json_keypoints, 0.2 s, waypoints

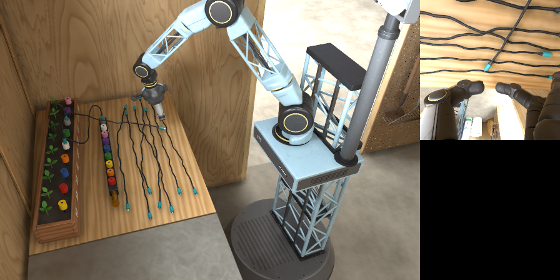R 509 -405 969, -18 -4 -98, -5 -100 5, 20, tips 0 -23 158, 30 125 157, 0 21 160, -30 124 158. Base. Camera 822 1015 2073, -28 -70 -66, -93 36 2
{"arm": {"points": [530.5, -399.8, 1087.4, 510.5, -384.8, 968.3, 508.5, -425.0, 970.4], "thumb": [0.0, -22.9, 157.8], "index": [30.3, 124.5, 156.9], "middle": [0.0, 20.7, 159.5], "ring": [-30.3, 123.9, 157.8]}, "base": [0.0, 0.0, 0.000]}

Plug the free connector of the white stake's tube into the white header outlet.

{"arm": {"points": [531.7, -403.5, 1084.6, 513.3, -384.6, 965.8, 504.9, -423.9, 967.7], "thumb": [0.0, -22.8, 157.9], "index": [30.3, 124.6, 156.8], "middle": [0.0, 21.0, 159.7], "ring": [-30.3, 125.2, 157.3]}}
